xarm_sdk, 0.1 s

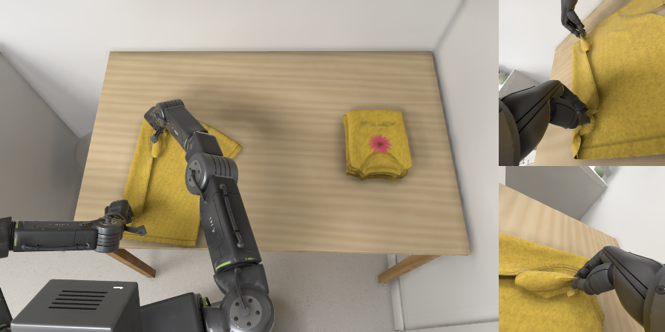R 710 -76 845, -2 -1 -100, 81 59 -2, 0, tips 15 32 105, 17 45 106, 4 41 106, -10 38 103, -23 39 92. L 451 61 829, 0 0 -100, -100 6 0, 0, tips 10 -33 105, 17 -44 106, 6 -45 106, -11 -39 102, -23 -40 91. Base. Camera 20 -228 1952, 40 -7 -91, -26 -96 -4
right.set_servo_cartesian([710.0, -75.8, 844.6, -178.8, 0.1, 125.9])
right.set_gripper_position(0)
right.move_thumb(14.8, 32.3, 105.2)
right.move_index(17.1, 44.9, 106.3)
right.move_middle(3.6, 41.0, 106.0)
right.move_ring(-10.4, 38.1, 102.6)
right.move_little(-22.7, 39.4, 91.7)
left.set_servo_cartesian([451.3, 61.2, 829.4, 180.0, 0.2, -93.2])
left.set_gripper_position(0)
left.move_thumb(10.3, -32.6, 105.1)
left.move_index(17.0, -44.2, 106.1)
left.move_middle(5.5, -45.0, 106.3)
left.move_ring(-10.9, -38.9, 102.3)
left.move_little(-23.4, -39.7, 91.5)
base.move(0.0, 0.0, 0.0)

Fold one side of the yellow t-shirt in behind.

right.set_servo_cartesian([703.0, -89.2, 847.7, -176.2, -0.2, 126.9])
right.move_thumb(17.9, 68.0, 84.5)
right.move_index(16.0, 22.6, 95.6)
right.move_middle(4.3, 30.3, 99.8)
right.move_little(-22.6, 39.4, 91.7)
left.set_servo_cartesian([451.3, 60.8, 829.2, 180.0, 0.2, -93.2])
left.move_thumb(17.7, -68.9, 84.6)
left.move_index(16.2, -23.6, 96.2)
left.move_middle(4.3, -32.9, 99.8)
left.move_ring(-10.5, -38.2, 102.6)
base.move(0.1, 0.1, 0.0)
